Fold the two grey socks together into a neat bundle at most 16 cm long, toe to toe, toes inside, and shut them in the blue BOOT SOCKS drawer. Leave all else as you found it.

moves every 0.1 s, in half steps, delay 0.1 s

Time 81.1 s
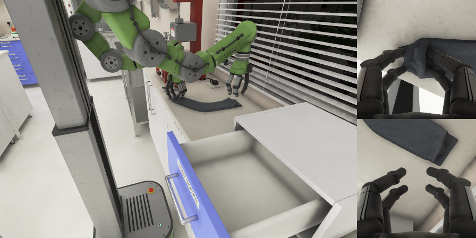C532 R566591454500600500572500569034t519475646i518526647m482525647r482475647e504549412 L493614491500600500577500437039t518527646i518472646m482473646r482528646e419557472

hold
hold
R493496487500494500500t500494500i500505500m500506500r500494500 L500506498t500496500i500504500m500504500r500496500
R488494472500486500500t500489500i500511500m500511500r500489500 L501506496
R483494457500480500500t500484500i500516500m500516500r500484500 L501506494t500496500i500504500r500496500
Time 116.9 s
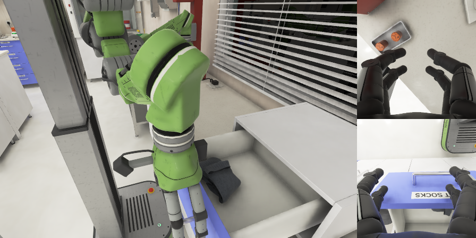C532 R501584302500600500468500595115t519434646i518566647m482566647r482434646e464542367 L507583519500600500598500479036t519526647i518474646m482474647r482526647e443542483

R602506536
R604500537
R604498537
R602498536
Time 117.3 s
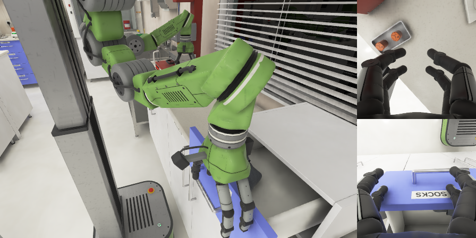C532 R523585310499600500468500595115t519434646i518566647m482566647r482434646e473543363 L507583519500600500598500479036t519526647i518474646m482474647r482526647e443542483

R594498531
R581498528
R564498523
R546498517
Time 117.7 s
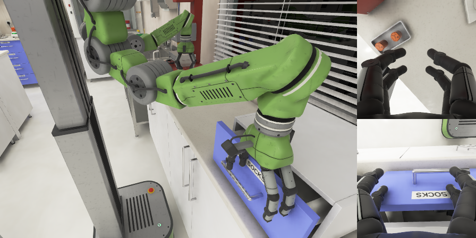C532 R542585316499600500468500595115t519434646i518566647m482566647r482434646e483543360 L507583519500600500598500479036t519526647i518474646m482474647r482526647e443542483

R529498510m500499500
R516498507
R507498505
R505498503
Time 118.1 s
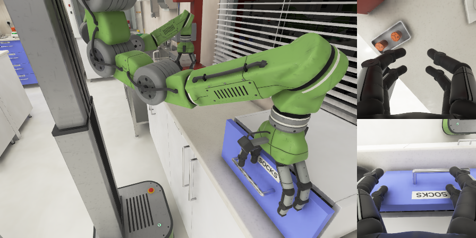C532 R547585318500600500468500595115t519434647i518566647m482566647r482434646e486543360 L507583519500600500598500479036t519526647i518474646m482474647r482526647e443542483

hold
R502498502
R502498502
R503498504
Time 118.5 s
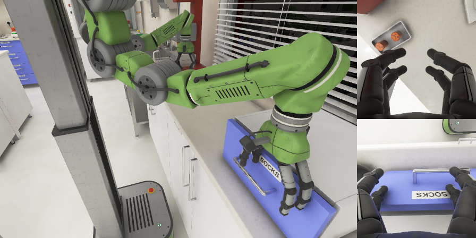C532 R548585318500600500468500595115t519434647i518566647m482566647r482434646e486543360 L507583519500600500598500479036t519526647i518474646m482474647r482526647e443542483

R503498504
R502498502
R500498502
R500498502
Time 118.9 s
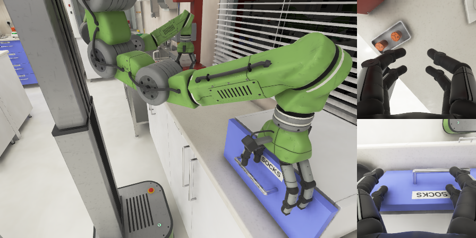C532 R549585318500600500468500595115t519434647i518566647m482566647r482434646e487543360 L507583519500600500598500479036t519526647i518474646m482474647r482526647e443542483

R502498502
R502498502
R502498502m500501500
R503498504
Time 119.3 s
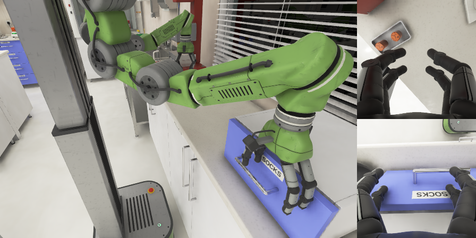C532 R549585318500600500468500595115t519434647i518566647m482566647r482434646e487543359 L507583519500600500598500479036t519526647i518474646m482474647r482526647e443542483

hold
hold
R487494495
R468490484
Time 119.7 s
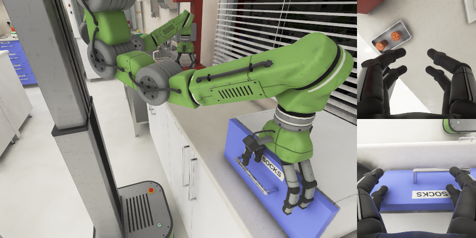C532 R548585318500600500468500595115t519434647i518566647m482566647r482434646e487543359 L507583519500600500598500479036t519526647i518474646m482474647r482526647e443542483

R448486474
R436484469
R439484470
R448486474
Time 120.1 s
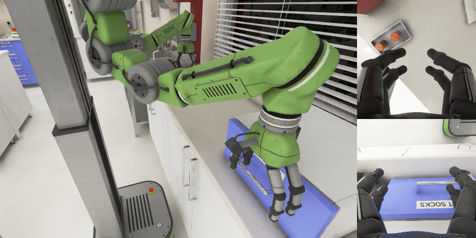C532 R537582312501600500468500595115t519434647i518566647m482567647r482434646e480541360 L507583519500600500598500479036t519526647i518474646m482474647r482526647e443542483

R461490480
R475494487
R487498495
hold
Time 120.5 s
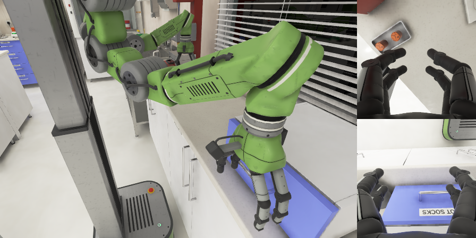C532 R531580308500600500468500595115t519434647i518566647m482567647r482434646e478540359 L507583519500600500598500479036t519526647i518474646m482474647r482526647e443542483

hold
hold
hold
hold
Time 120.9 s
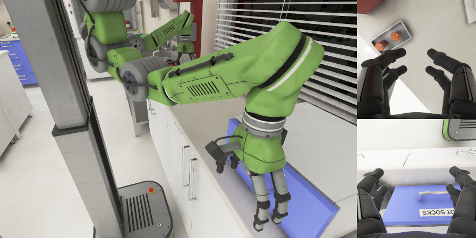C532 R531580308500600500468500595115t519434647i518566647m482567647r482434646e478540359 L507583519500600500598500479036t519526647i518474646m482474647r482526647e443542483

hold
hold
hold
hold
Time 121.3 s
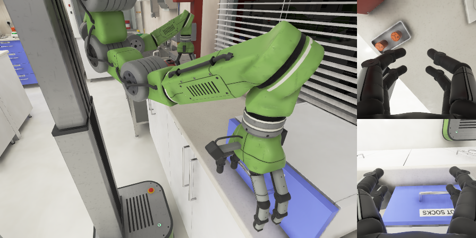C532 R531580308500600500468500595115t519434647i518566647m482567647r482434646e478540359 L507583519500600500598500479036t519526647i518474646m482474647r482526647e443542483

hold
hold
hold
hold
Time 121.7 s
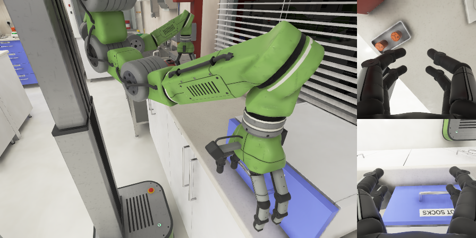C532 R531580308500600500468500595115t519434647i518566647m482567647r482434646e478540359 L507583519500600500598500479036t519526647i518474646m482474647r482526647e443542483

done
